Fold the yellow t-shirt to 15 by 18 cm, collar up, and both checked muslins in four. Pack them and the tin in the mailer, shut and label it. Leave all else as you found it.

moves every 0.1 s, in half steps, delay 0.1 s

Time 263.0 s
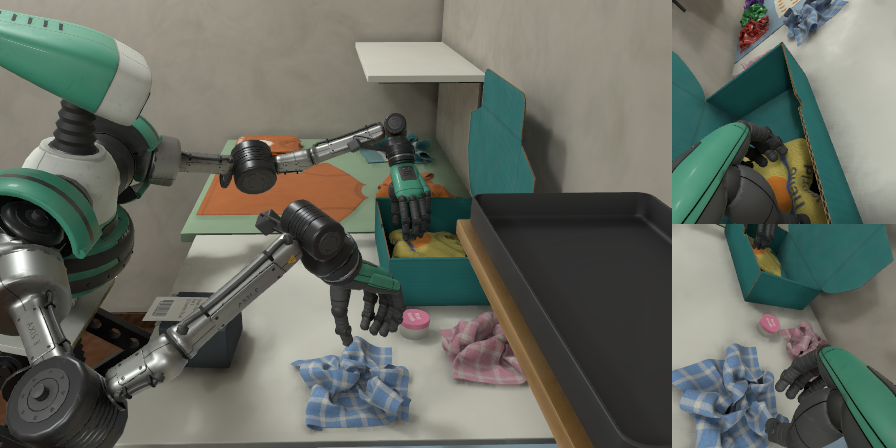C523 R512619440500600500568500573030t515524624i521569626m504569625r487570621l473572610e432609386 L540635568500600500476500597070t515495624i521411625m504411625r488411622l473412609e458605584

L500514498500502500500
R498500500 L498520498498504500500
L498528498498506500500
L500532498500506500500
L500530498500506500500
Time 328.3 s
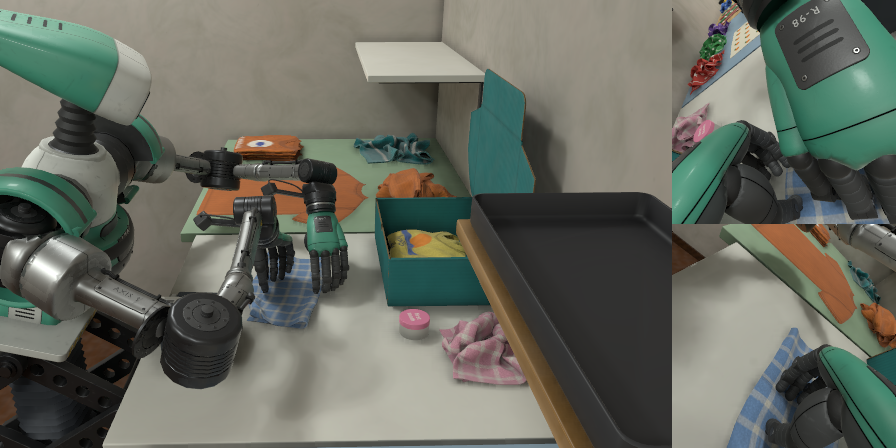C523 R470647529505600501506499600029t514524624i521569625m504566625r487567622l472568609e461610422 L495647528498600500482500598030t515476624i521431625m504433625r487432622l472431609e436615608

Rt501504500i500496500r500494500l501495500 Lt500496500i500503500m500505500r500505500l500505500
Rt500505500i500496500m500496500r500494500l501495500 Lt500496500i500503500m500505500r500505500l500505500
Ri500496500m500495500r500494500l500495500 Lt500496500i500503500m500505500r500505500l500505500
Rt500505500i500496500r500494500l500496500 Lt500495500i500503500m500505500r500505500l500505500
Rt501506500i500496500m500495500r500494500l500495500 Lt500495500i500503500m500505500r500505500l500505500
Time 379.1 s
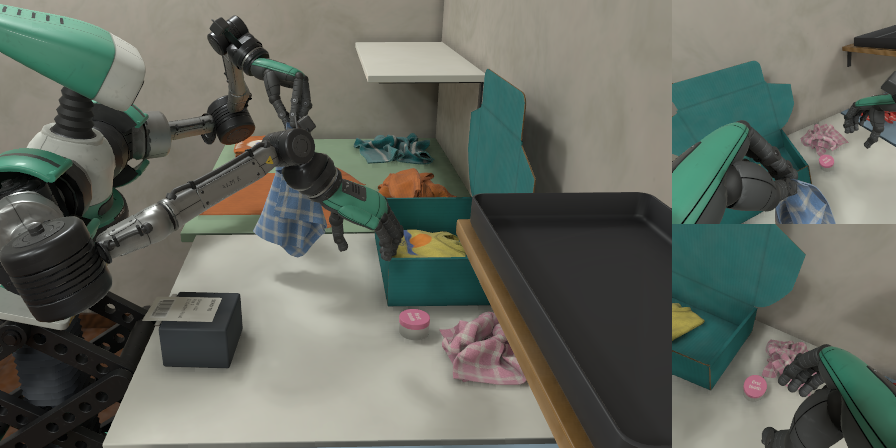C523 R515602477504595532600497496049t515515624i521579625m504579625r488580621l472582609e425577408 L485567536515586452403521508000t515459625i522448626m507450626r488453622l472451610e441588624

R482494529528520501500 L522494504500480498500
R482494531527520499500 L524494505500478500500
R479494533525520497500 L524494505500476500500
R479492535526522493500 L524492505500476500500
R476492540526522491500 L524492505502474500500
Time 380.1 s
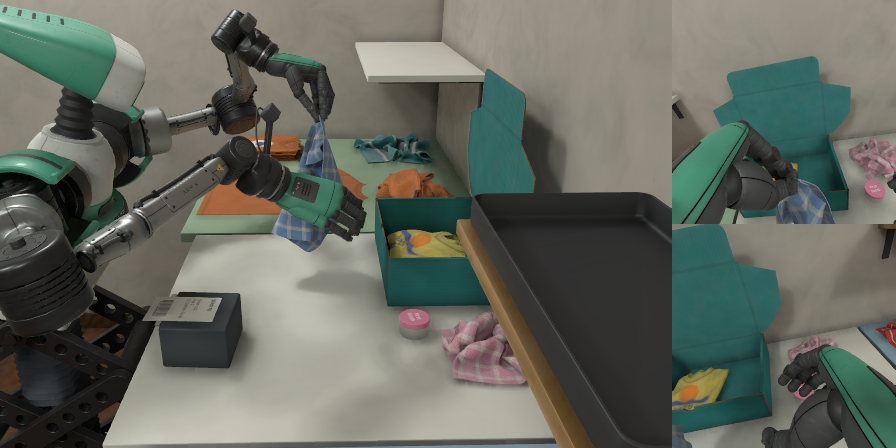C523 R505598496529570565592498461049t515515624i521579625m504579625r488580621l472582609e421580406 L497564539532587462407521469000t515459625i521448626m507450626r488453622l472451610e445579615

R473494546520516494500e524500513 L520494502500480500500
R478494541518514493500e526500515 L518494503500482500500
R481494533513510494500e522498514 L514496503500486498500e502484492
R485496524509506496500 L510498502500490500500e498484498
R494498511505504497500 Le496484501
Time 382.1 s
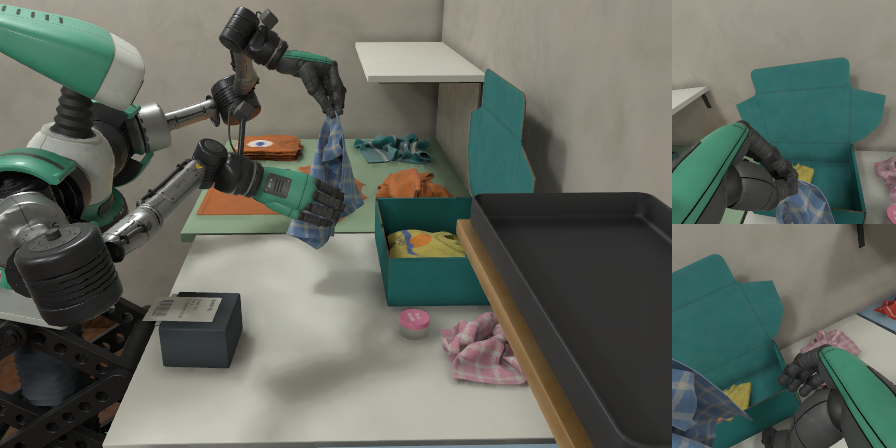C523 R498595510546553571584499446049t515515624i521579625m504579625r488580621l472582609e428580410 L504562540539587469416521450000t515459625i521448626m507450626r488453622l472451610e446573611

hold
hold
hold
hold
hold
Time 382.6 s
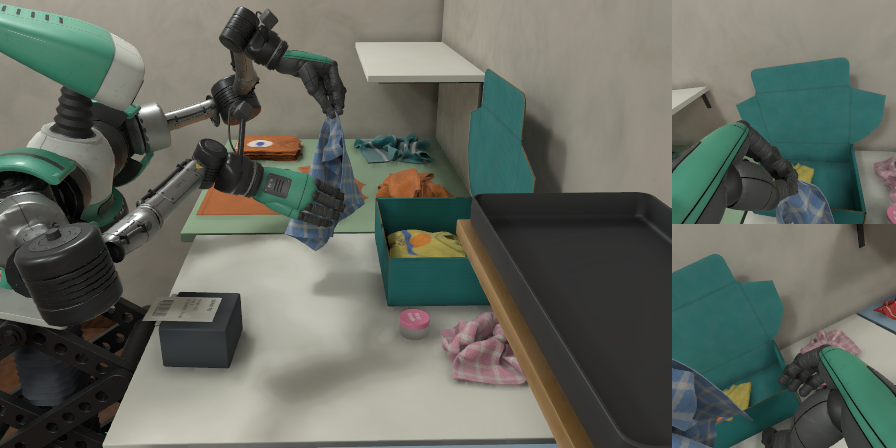C523 R498595510546553571584499446049t515515624i521579625m504579625r488580621l472582609e428580410 L504562540539587469416521450000t515459625i521448626m507450626r488453622l472451610e446573611

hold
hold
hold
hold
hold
R502500509502502500500t500503500i500498500m500497500r500498500l500498500
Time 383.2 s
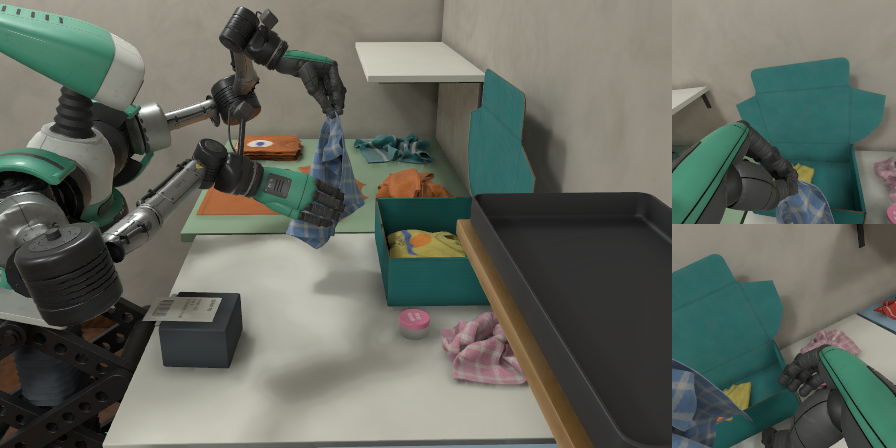C523 R498595510546553571584499446049t515515624i521579625m504579625r488580621l472582609e428580410 L504562540539587469416521450000t515459625i521448626m507450626r488453622l472451610e446573611

R505500517502504498500t500506500i500495500m500495500r500495500l500495500
R509500528504506499500m500495500
R512502533505508497500t500501500i500498500m500499500r500495500l500495500
R516502536505508495500t501508498i500496499m500498499
R516504536505508495500t500501500i500498500m500498500
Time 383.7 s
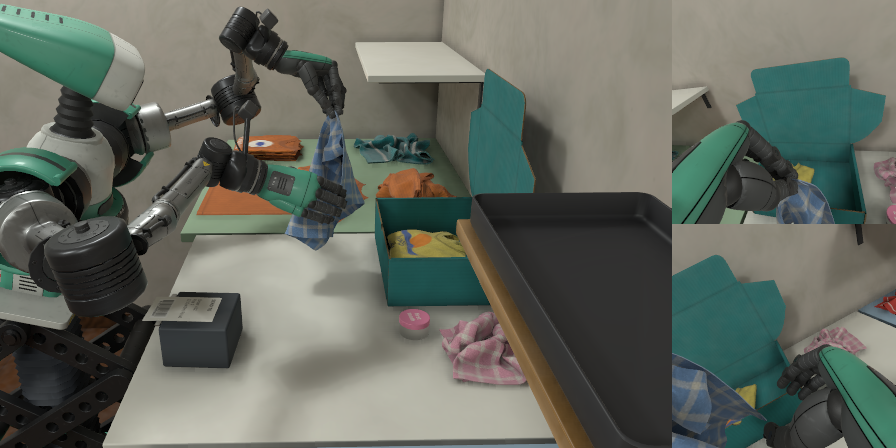C523 R501595516550550571582500442040t515520624i521575625m504575625r488575621l472576609e434580415 L504562540539587469416521450000t515459625i521448626m507450626r488453622l472451610e446573611

R516506534505508497500t500505499i500496499
R516508532505508497500t501511498i500493499m500496499
R515512527505506497500t500499500i501500500m500499500
R514514523503504496500t500496501i500502501e520502522
R511512516i500504501
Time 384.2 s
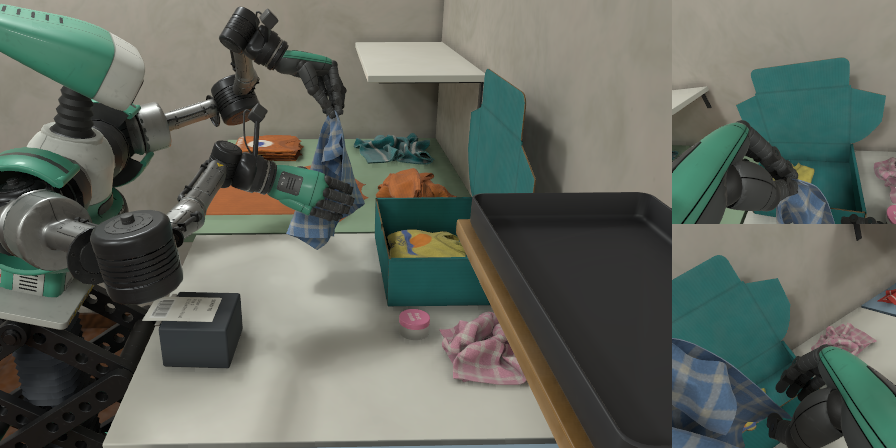C523 R505598524556545569578500437028t516527623i521569625m504571625r488573621l472575609e443581424 L504562540539587469416521450000t515459625i521448626m507450626r488453622l472451610e446573611

R508508512502502498500m500501500
hold
Rt500499500
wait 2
Rt500505500i500495500m500495500r500495500l500495500
hold
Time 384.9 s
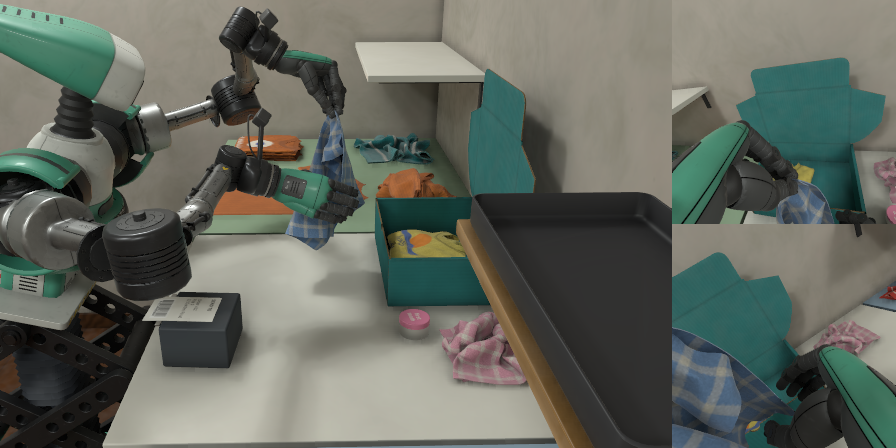C523 R507599526557544569577500436036t515521624i521572625m504572625r488573621l472575609e445582427 L504562540539587469416521451000t515459625i521448626m507450626r488453622l472451610e446573611

Ri500495500l500495500
Rt500504500i500495500m500495500r499495500l500495500
Rt500504500i500495500m500495500l500495500
Ri500495500r500495500l500494500
Rt500504500i500495500m500495500r500495500l501494500
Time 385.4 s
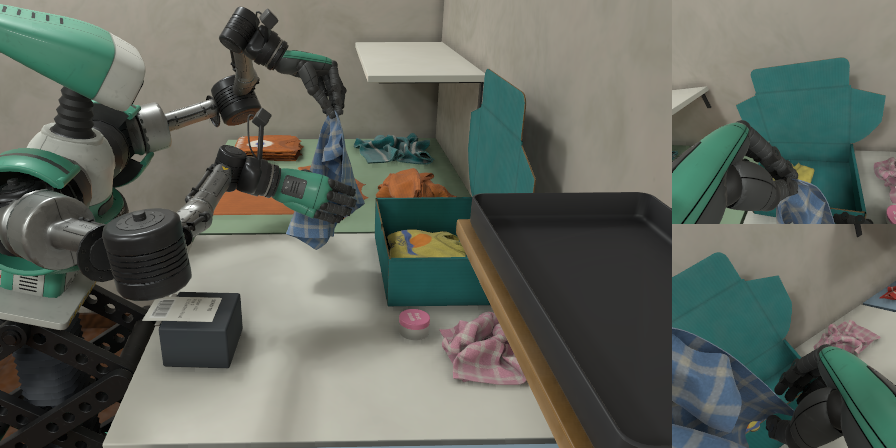C523 R507599526557544569577500436023t515527624i521565625m504566625r487567621l472568609e445582427 L504562540539587469416521451000t515459625i521448626m507450626r488453622l472451610e446573611

Rt500504500i500495500m500495500r500495500l501494500
Rt500504500i500495500m500495500r500495500l500494500
Rt500504500i500494500m500495500r500495500l500495500
Rt500504500i500494500m500495500r500495500l500495500
Rt500504500i500494500m500495500r500495500l500495500
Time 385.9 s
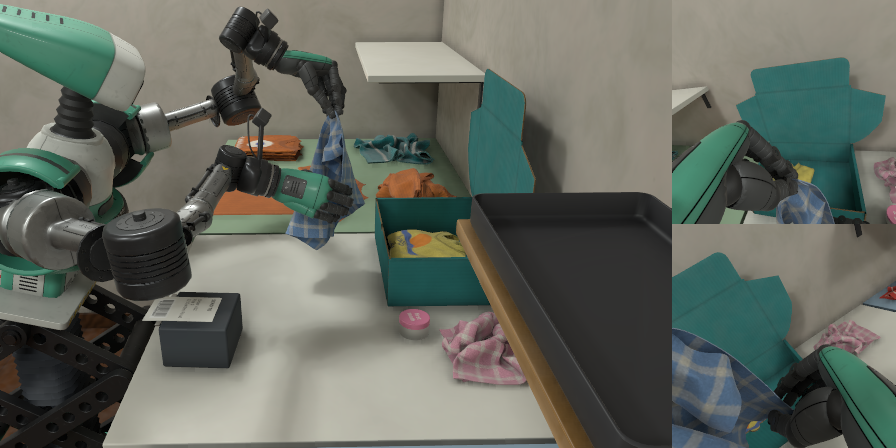C523 R507599526557544569577500436009t515534624i521557626m504558625r487559622l472558609e445582427 L504562540539587469416521451000t515459625i521448626m507450626r488453622l472451610e446573611

Rt499504500i500495500m500495500r500495500
Rt499505500m500496500r500495500
Rt500505500i500495499m500495500r500495500l500496500
Rt500507499i500494498m500494499r500495500l500495500
Rt500507499i500496498m500496499r500496500
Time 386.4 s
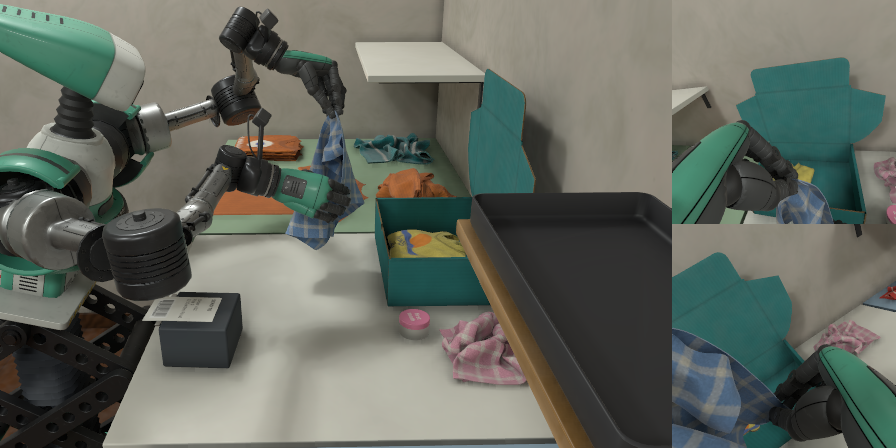C523 R507599526557544569577500436001t515537625i521553626m504552626r487552622l472553609e445582427 L504562540539587469416521451000t515459625i521448626m507450626r488453622l472451610e446573611

Rt501519493i499489496m501495497
Rt504534485i498482492m501491495
Rt506544476i497476488m501488493
hold
hold
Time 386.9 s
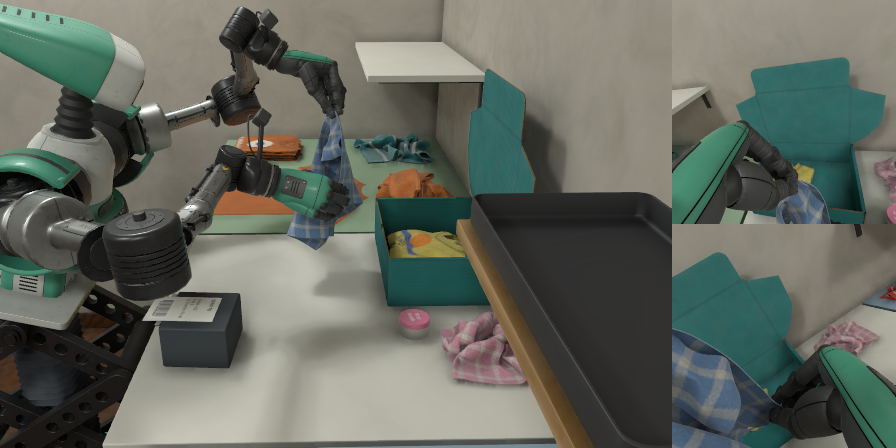C523 R507599526557544569577500436000t515536626i521550626m504551626r487547622l472549609e445582427 L504562540539587469416521451000t515459625i521448626m507450626r488453622l472451610e446573611

hold
hold
hold
R501494494496494501500 L499500506500506500500
R505488487493486503500 L500500512498512502500
R508480479489478504500 L501498516497518506500
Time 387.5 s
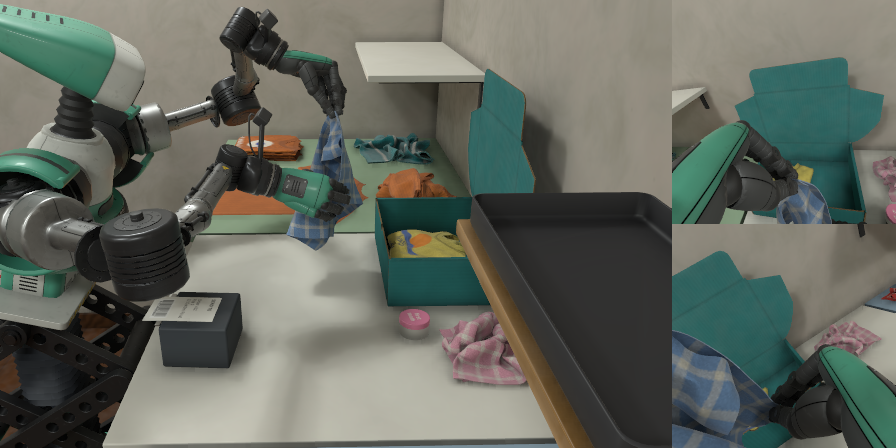C523 R507598526555546570579499438000t515537626i521550626m505551626r487547622l472548609e445581426 L504563541538587468414521453000t515459625i521448626m507450626r488453622l472451610e446574612

R508476477485472505500 L499498518497522506500
R507470475485468505500 L500500520495524505500
R506468477485468505500e464478467 L500502520495524507500
R506466481485468505500 L501504518495524507500
R505464483483468505500 L499502516495524507500
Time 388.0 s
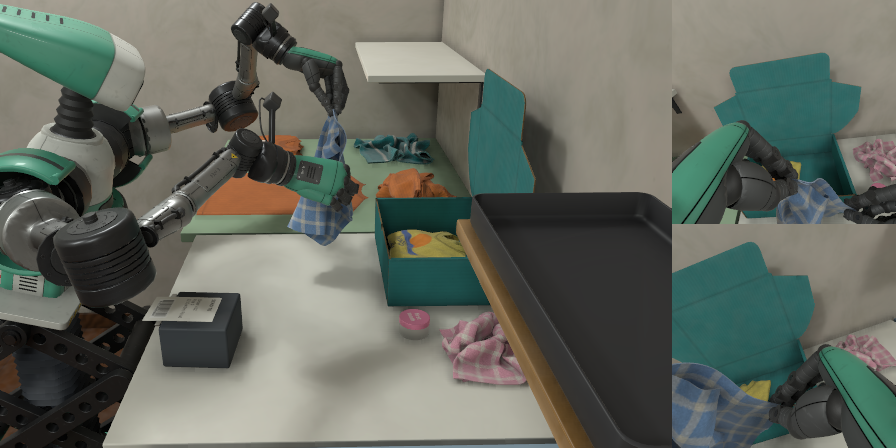C523 R508593521536556575591497458000t515537625i521550626m505551626r487547622l472548609e436578417 L504563545528587459406515468000t515459625i521448626m507450626r488453622l472451610e443578619

R505462485485468505500 L499504516495524507500
R505462487485468505500 L499504514495524505500
R504460489483468505500 L500504510495524505500
R503458493483468505500 L500504508495524505500
R503458496483468505500e513478517 L499504506495522507500
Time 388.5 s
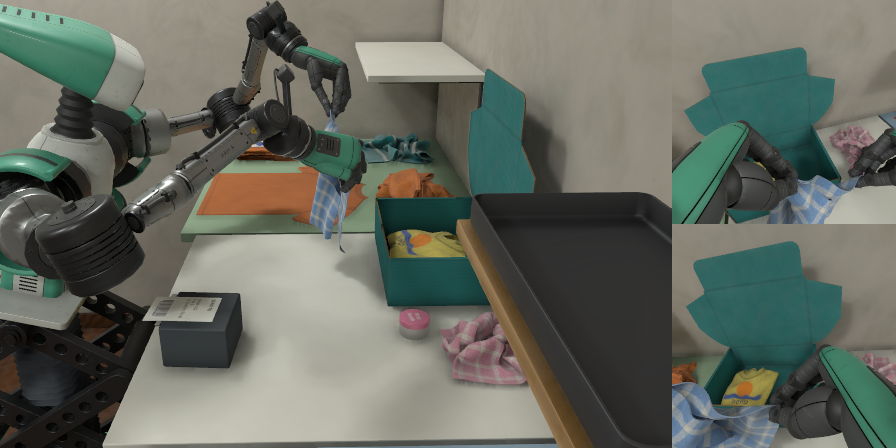C523 R509583516510569572599498489000t515537625i521550626m505551626r487547622l472548609e433573415 L503564548511586450401508491000t515459625i522448626m507450626r488453622l472451610e441583623

R502458500483470503500e518478522 L497506506493516505500
R499454504480472496500e515474525 L493506503491500502500
R497454504478476490500 L492510500489484502500
R495450505476478487500 L492508500488476500500
R495446505476478485500 L490508500488474500500
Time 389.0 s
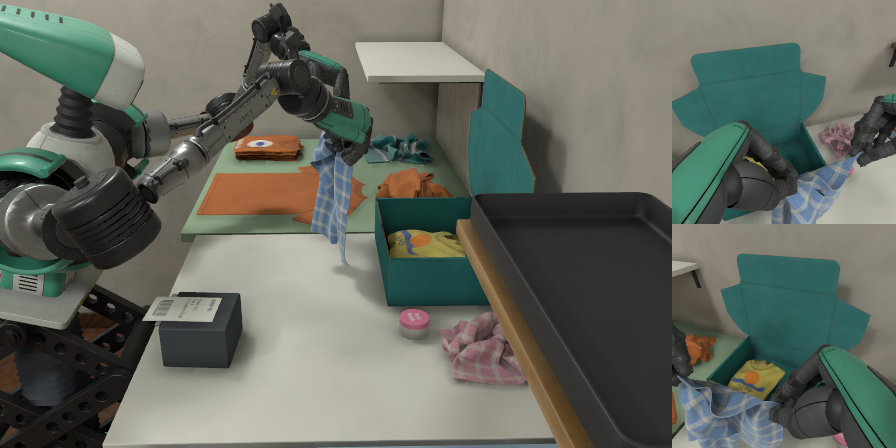C523 R509573516496579561599497512000t515537625i521551626m505551626r487547622l472548609e437567421 L502566549507583444400504494000t515459625i522448626m507449626r488453622l472451610e439587625

R495444507476476485500 L488510500488474500500
R494440509476476487500 L488512500488474500500
R494438511476478487500 L486514497488474500500
R493438513476478487500 L486514497490476500500
R491442515478480488500e505456546 L486512497490478500500
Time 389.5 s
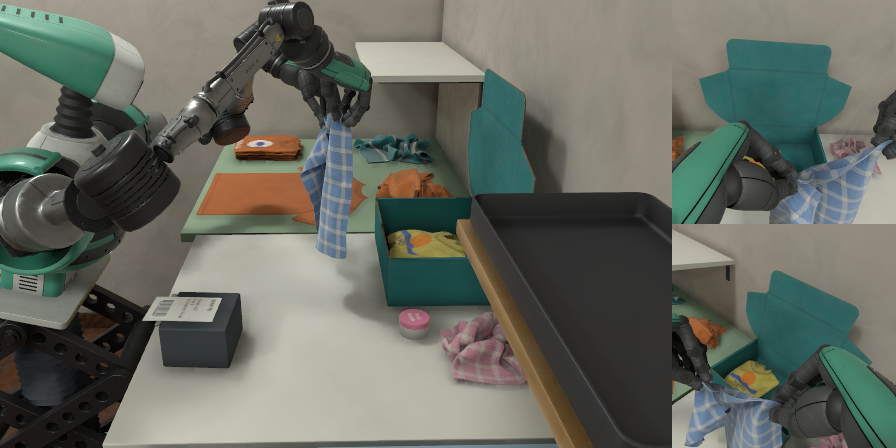C523 R508557517496592539593490535000t515537625i521551626m505551626r487547622l472548609e441559430 L499569548523575438405503468000t515459625i522448626m507450626r488453622l472451610e437590628

R491446515480482488500 L489512496490480500500e497502504
R494458511483486491500 L491510496492482500500e497498504
R495468507489490494500 L493504497496488501500
R497482504 L494502497498494502500
R498492500498498498500
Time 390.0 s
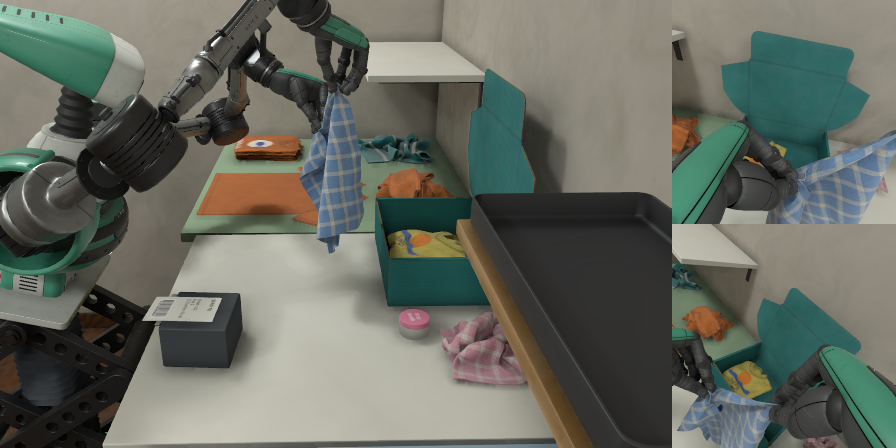C523 R506546520499597524587489549000t515537625i521551626m505550626r487547622l472548609e442550441 L497571547532571437411500454000t515459625i522448626m507450626r488453622l472451610e436590629

L500500500
hold
R500498500
hold
hold
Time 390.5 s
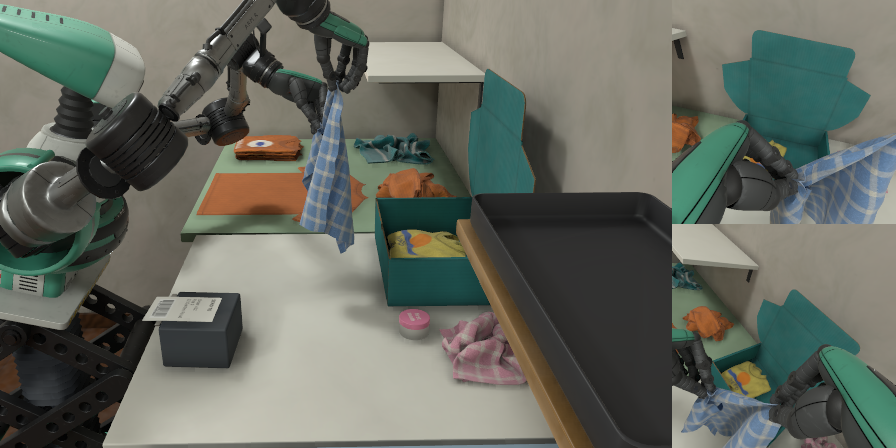C523 R506546520499597524586489549000t515537625i521551626m505550626r487547622l472548609e442550441 L497571547532571437411500454000t515459625i522448626m507450626r488453622l472451610e436590629

hold
hold
hold
hold
hold
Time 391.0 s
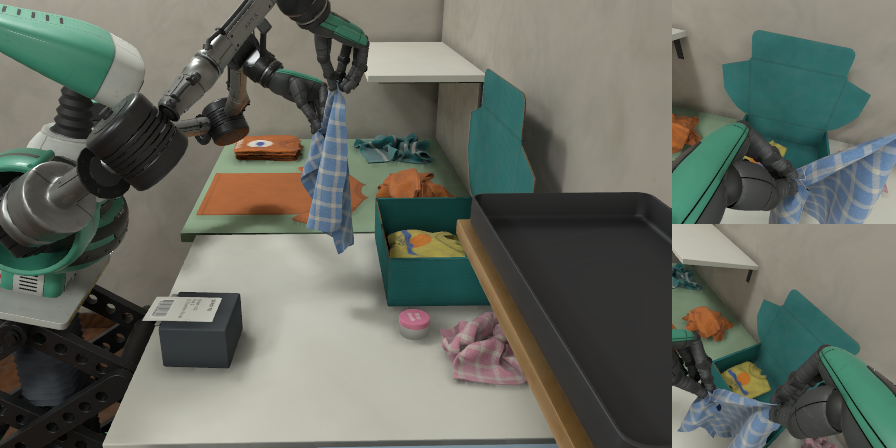C523 R506546520499597524586489549000t515537625i521551626m505550626r487547622l472548609e442550441 L497571547532571437411500454000t515459625i522448626m507450626r488453622l472451610e436590629

hold
hold
hold
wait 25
L500502502t505463480i497522490m498511494r500498500l500499500
L498506502498498498500t502482491i499507496m498499497r499489501l499495500
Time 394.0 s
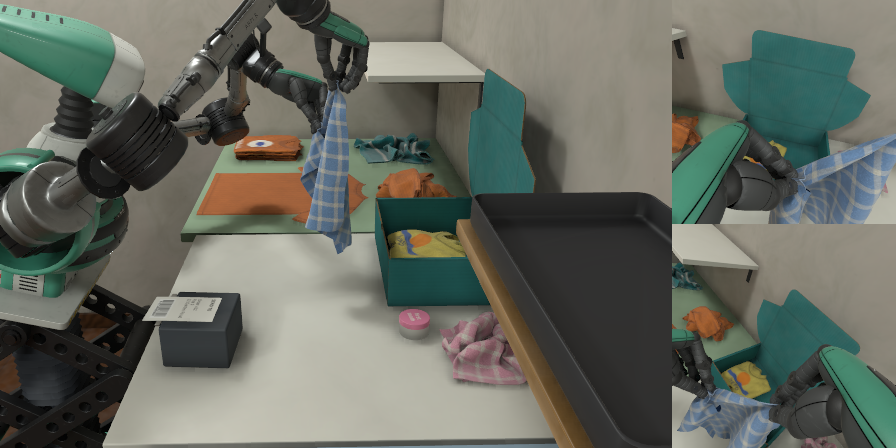C523 R506546520499597524586489549000t515537625i521551626m505550626r487547622l472548609e442550441 L497571547532571437411500454000t515459625i522448626m507450626r488453622l472451610e436590629

L498506502496498497500t500509499i499487501m498485500r499480500l498482501
L498506502496498499500t500520500i499482500m501480501r500479500l500475500
L500506502498498500500t500524500i499481499m500484499r501487499l501481499
L498504502498498498500t500517500i500488498m500489499r501491499l502490499
L498502502t500506500i500496499m500496499
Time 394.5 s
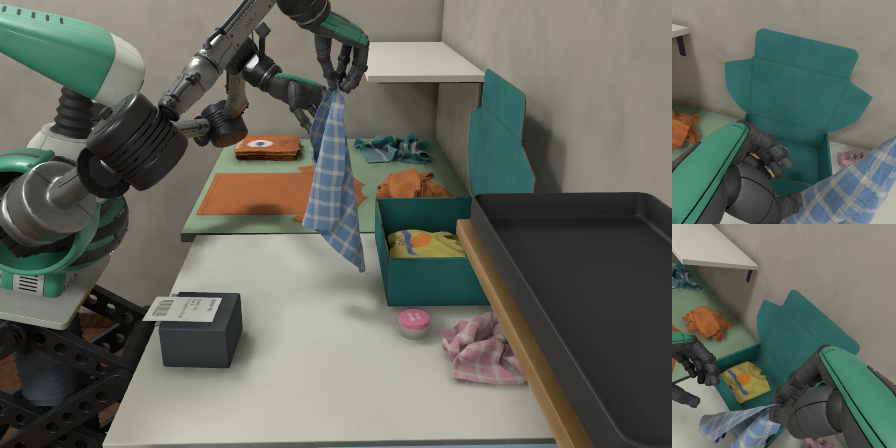C523 R506546520499597524586488549000t515537625i521551626m505550626r487547622l472548609e442550441 L497573548534569436412500453032t515477624i521429626m504431625r487431622l472427609e435592630

L498500500498500500500r500497500
Lt500499500
L500500500
Lt500499500
hold
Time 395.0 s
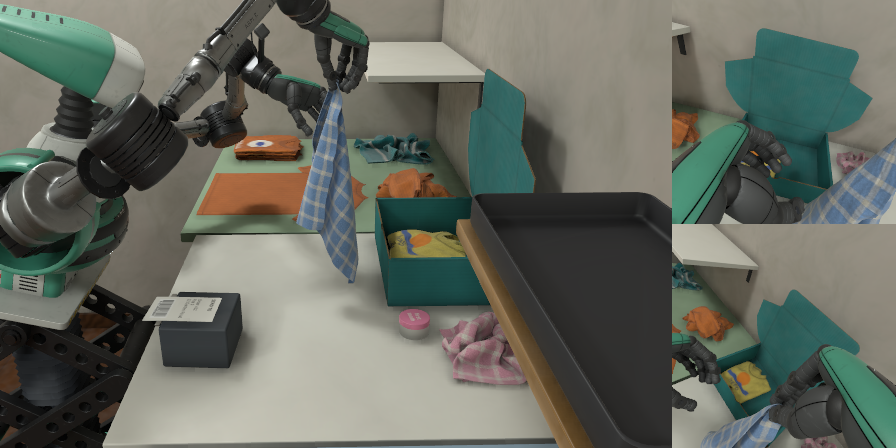C523 R506546520499597524586489549000t515537625i521551626m505550626r487547622l472548609e442550441 L497573548535568436412500452036t515479624i521428625m504428625r488427622l473425609e435592631

hold
L497502506
L493508515498498498500
L489516526494494497500
L485522536493492497500
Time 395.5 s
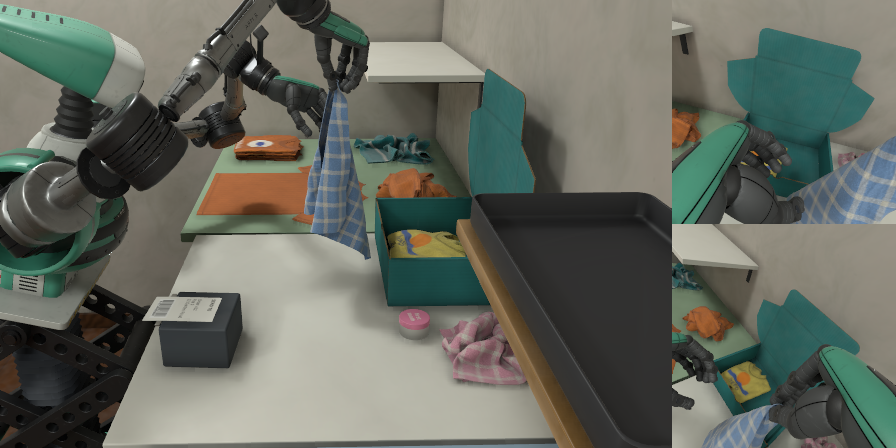C523 R506546520499597524586489549000t515537625i521551626m505550626r487547622l472548609e442550441 L496574550536567435413500452036t515479624i521428625m504428625r488427622l473425609e433593632

L484530531491492494500
L485538524489492494500
L487544514489492494500
L491546506489492494500
L492548500491494494500
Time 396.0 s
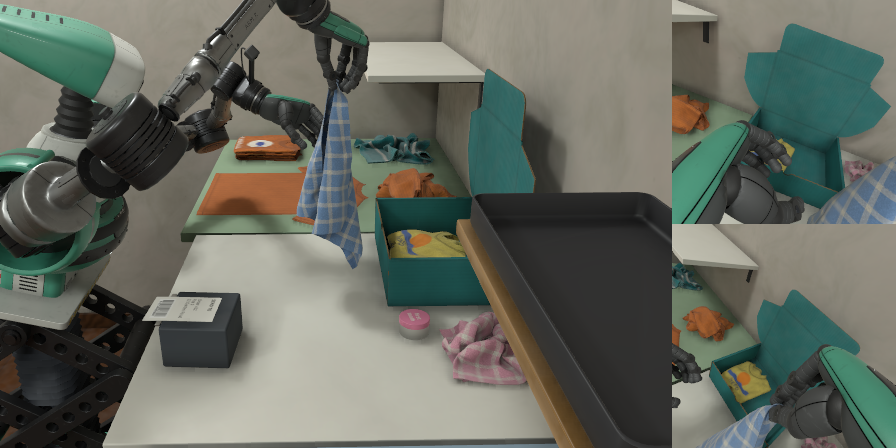C523 R506546520499597524586489549000t515537625i521551626m505550626r487547622l472548609e442550441 L493583556544559433416500445036t515479624i521428625m504428625r488427622l473425609e422599640

L492548498491494494500e466514518
L494546499491496494500
L494542499493496497500
L496534499494496497500
L498526500496498497500
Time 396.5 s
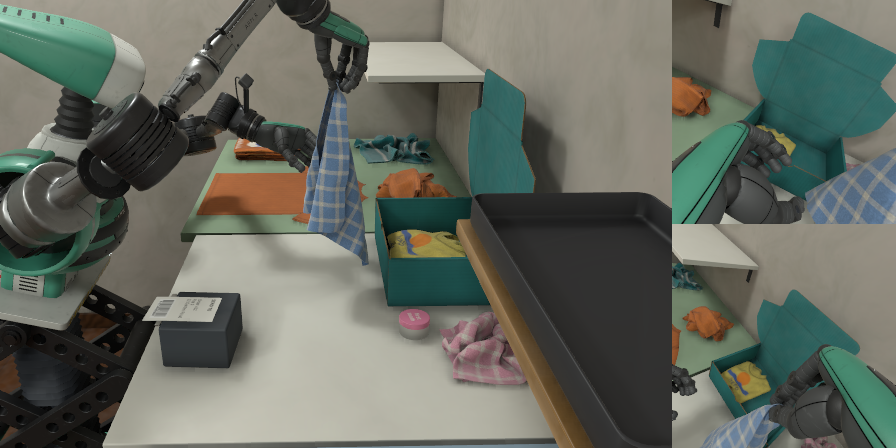C523 R506546520499597524586489549000t515537625i521551626m505550626r487547622l472548609e442550441 L492594556550552431419500442036t515479624i521428625m504428625r488427622l473425609e413604645

L500516500
hold
hold
hold
hold
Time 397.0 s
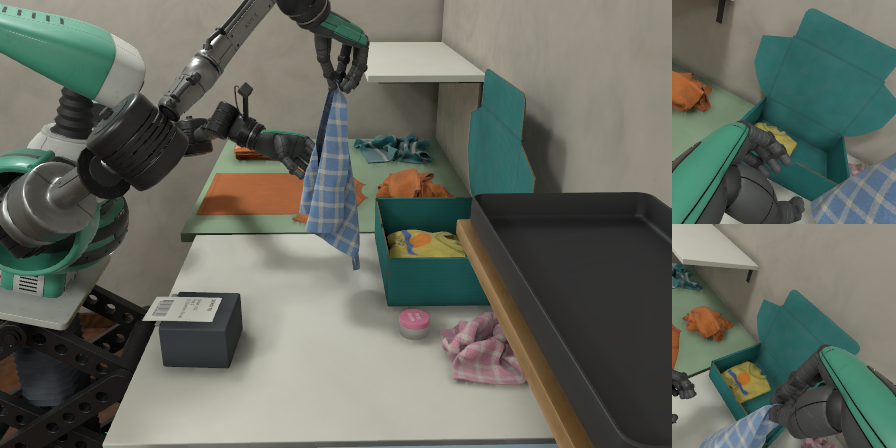C523 R506546520499597524586489549000t515537625i521551626m505550626r487547622l472548609e442550441 L492598556551550430419500441036t515479624i521428625m504428625r488427622l473425609e411605645

hold
hold
hold
hold
hold
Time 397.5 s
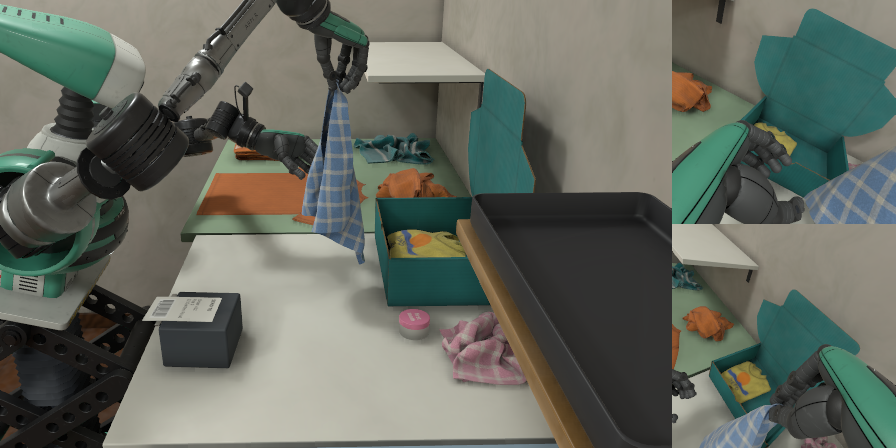C523 R506546520499597524586489549000t515537625i521551626m505550626r487547622l472548609e442550441 L492598556551550430419500441036t515479624i521428625m504428625r488427622l473425609e411605645

hold
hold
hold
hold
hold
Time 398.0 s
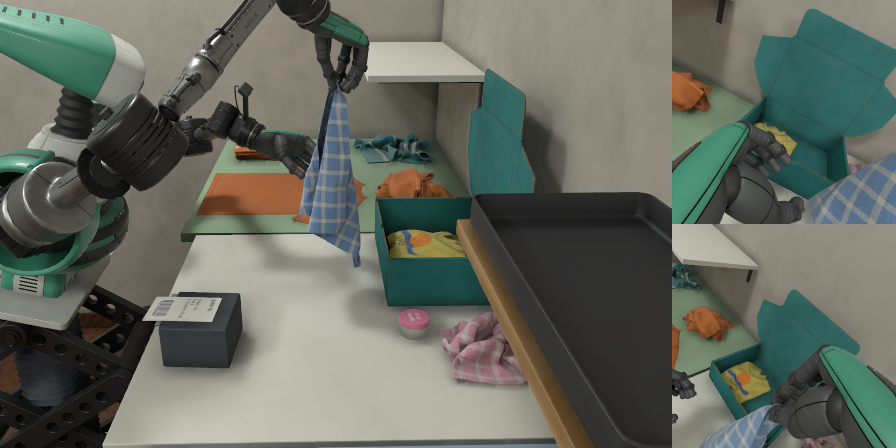C523 R506546520499597524586489549000t515537625i521551626m505550626r487547622l472548609e442550441 L492598556551550430419500441036t515479624i521428625m504428625r488427622l473425609e411605645

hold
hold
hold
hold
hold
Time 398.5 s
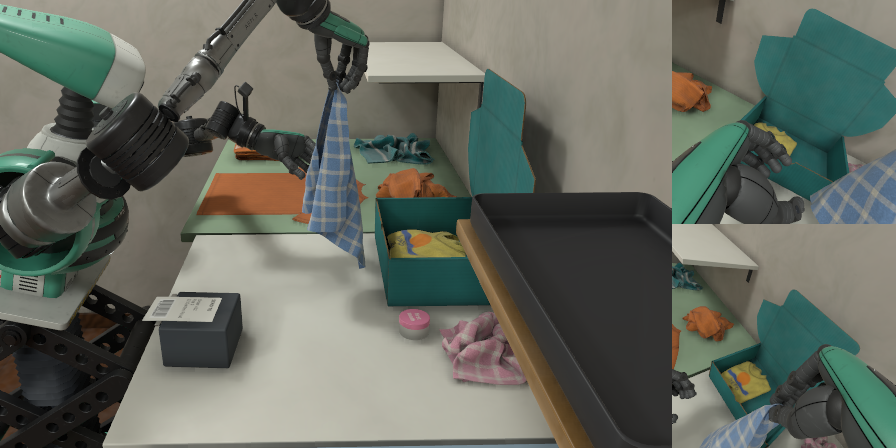C523 R506546520499597524586489549000t515537625i521551626m505550626r487547622l472548609e442550441 L492598556551550430419500441036t515479624i521428625m504428625r488427622l473425609e411605645

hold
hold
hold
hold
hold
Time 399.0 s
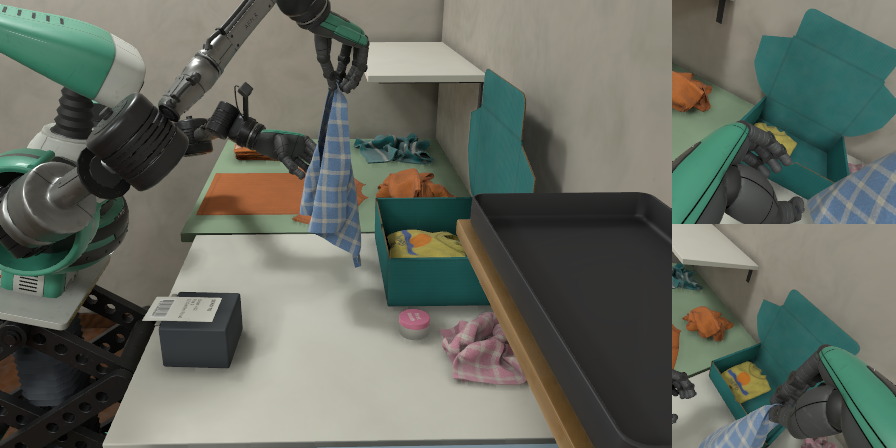C523 R506546520499597524586489549000t515537625i521551626m505550626r487547622l472548609e442550441 L492598556551550430419500441036t515479624i521428625m504428625r488427622l473425609e411605645

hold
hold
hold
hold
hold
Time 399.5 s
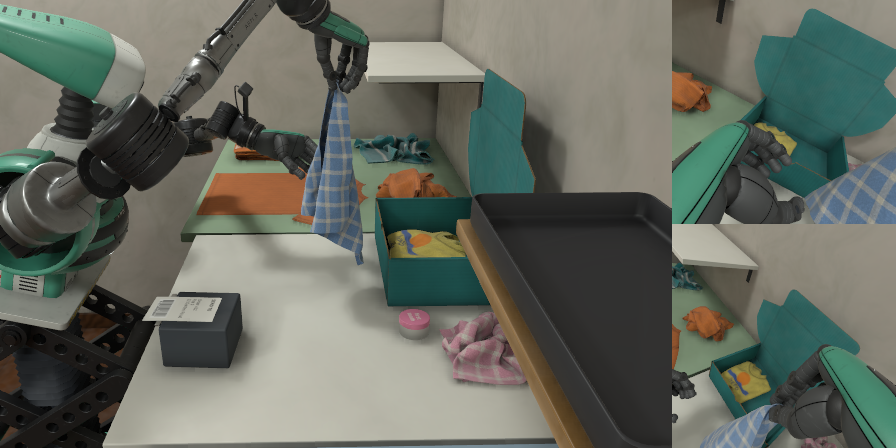C523 R506546520499597524586489549000t515537625i521551626m505550626r487547622l472548609e442550441 L492598556551550430419500441036t515479624i521428625m504428625r488427622l473425609e411605645

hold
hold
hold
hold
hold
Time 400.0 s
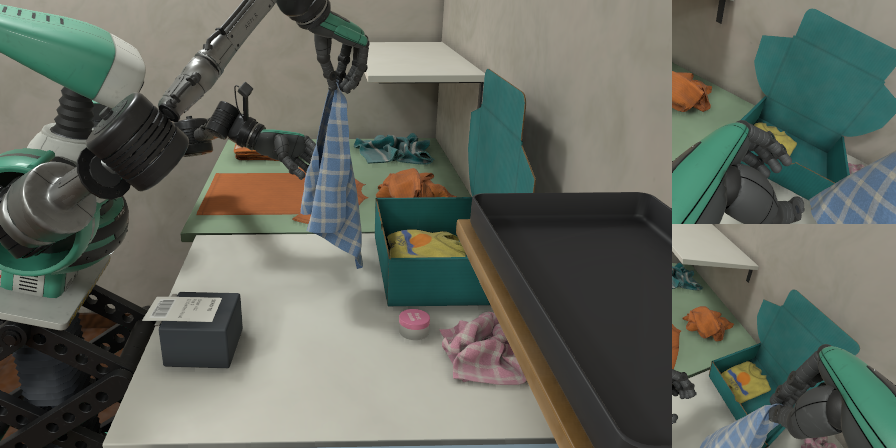C523 R506546520499597524586489549000t515537625i521551626m505550626r487547622l472548609e442550441 L492598556551550430419500441036t515479624i521428625m504428625r488427622l473425609e411605645

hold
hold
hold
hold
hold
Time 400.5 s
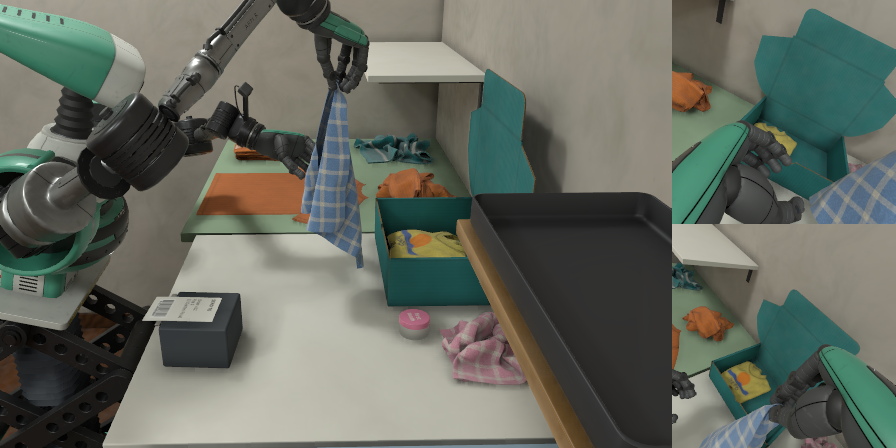C523 R506546520499597524586489549000t515537625i521551626m505550626r487547622l472548609e442550441 L492598556551550430419500441036t515479624i521428625m504428625r488427622l473425609e411605645

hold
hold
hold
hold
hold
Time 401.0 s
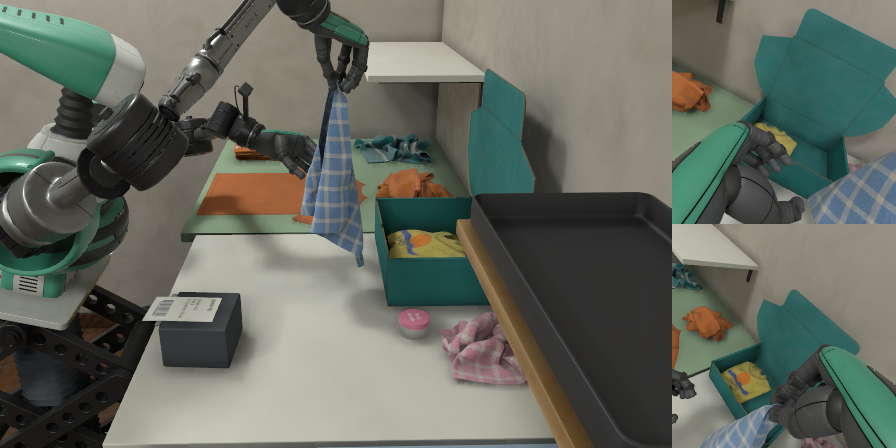C523 R506546520499597524586489549000t515537625i521551626m505550626r487547622l472548609e442550441 L492598556551550430419500441036t515479624i521428625m504428625r488427622l473425609e411605645

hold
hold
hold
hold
R498500500492502500500
R498502500484502501500
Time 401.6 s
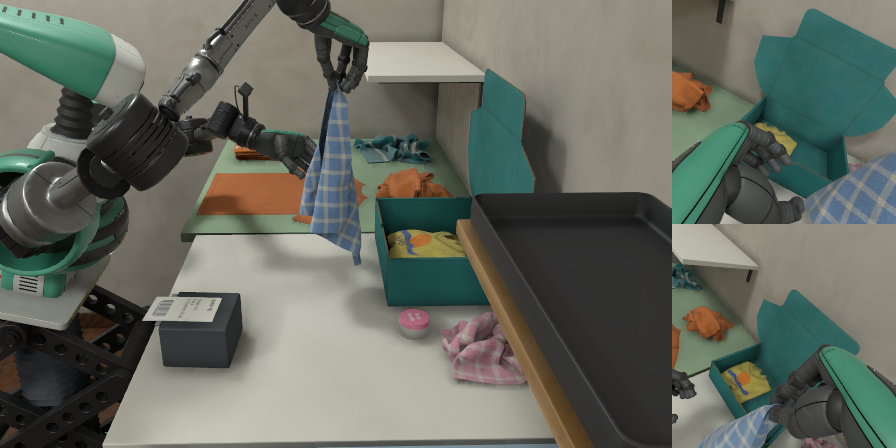C523 R506546520499597524586489549000t515537625i521551626m505550626r487547622l472548609e442550441 L492598556551550430419500441036t515479624i521428625m504428625r488427622l473425609e411605645

R496502499475502501500
R496504499469502500500
R496504499465502501500
R496506499463502501500
R494504499463504501500
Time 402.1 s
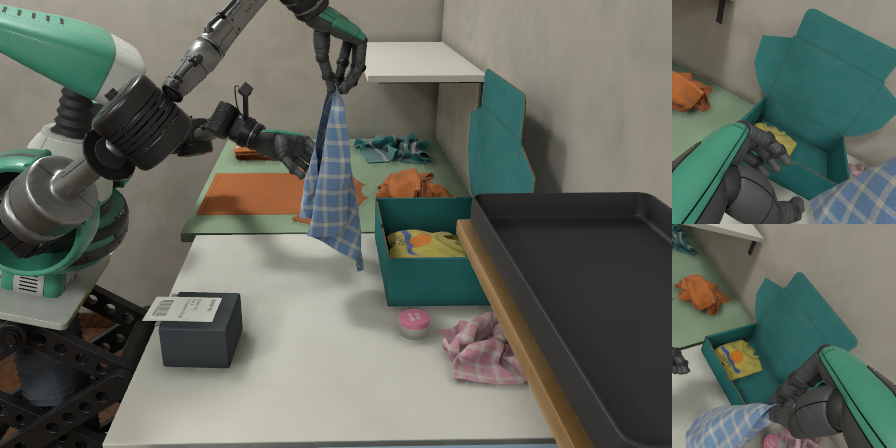C523 R506547519499600505587499549000t515537625i521551626m505550626r487547622l472548609e442545449 L492598556551550430419500441036t515479624i521428625m504428625r488427622l473425609e411605645

R494506499465504499500
R494506499465502499500e492478543
R496508499465502501500
R496506499465504501500
R496508499465504501500
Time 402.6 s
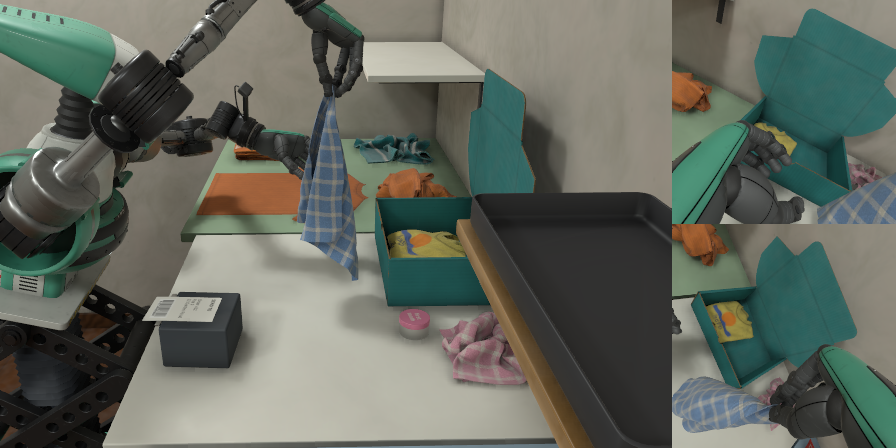C523 R504549517497595470588516544000t515537625i521551626m505550626r487547622l472548609e441539461 L492598556551550430419500441036t515479624i521428625m504428625r488427622l473425609e411605645

R496506499465502501500
R496508499465502501500
R496508499467502500500
R496508497471502501500
R496504497478502500500
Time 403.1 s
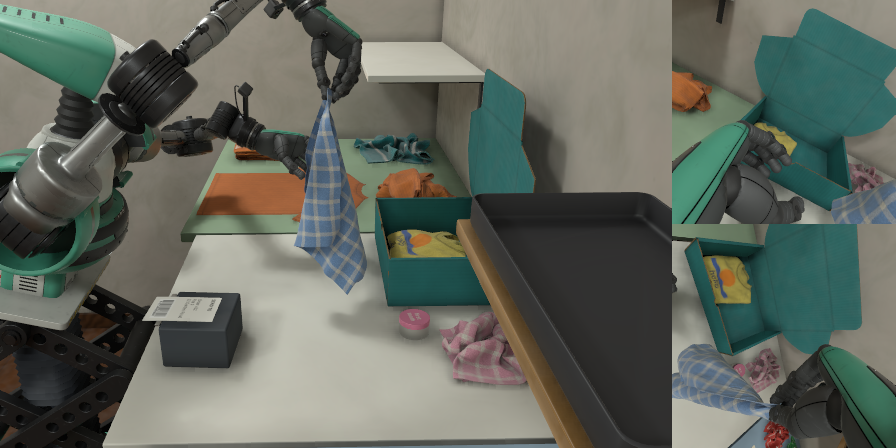C523 R503551516495582443589530535000t515537625i521551626m505550626r487547622l472548609e440538473 L492598556551550430419500441036t515479624i521428625m504428625r488427622l473425609e411605645

R496502499484500501500
R498502500490500500500
hold
hold
hold
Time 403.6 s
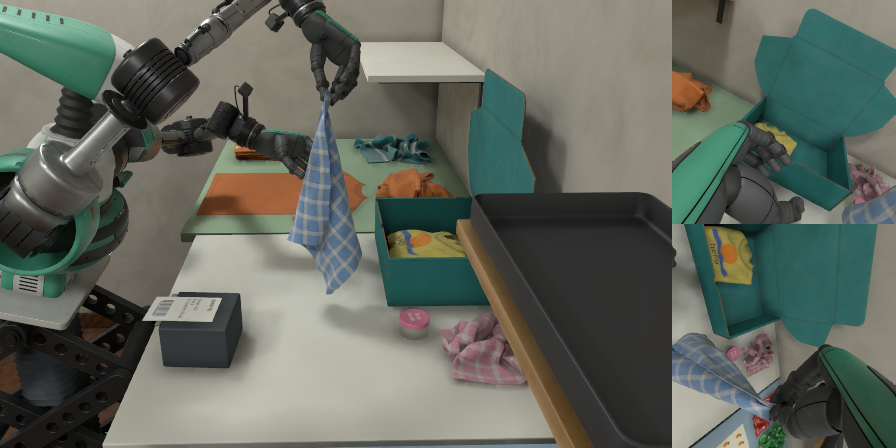C523 R503551515494574433589534530000t515537625i521551626m505550626r487547622l472548609e440538477 L492598556551550430419500441036t515479624i521428625m504428625r488427622l473425609e411605645

hold
hold
hold
hold
hold
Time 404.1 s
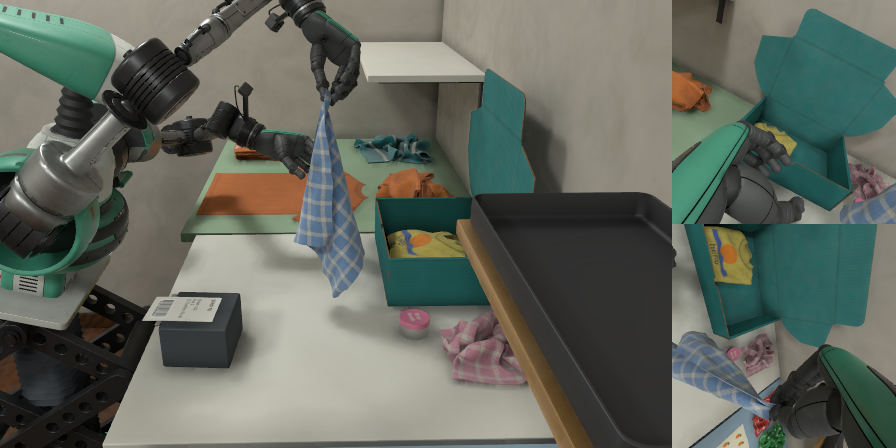C523 R503551515494574433589534530000t515537625i521551626m505550626r487547622l472548609e440538477 L492598556551550430419500441036t515479624i521428625m504428625r488427622l473425609e411605645

hold
hold
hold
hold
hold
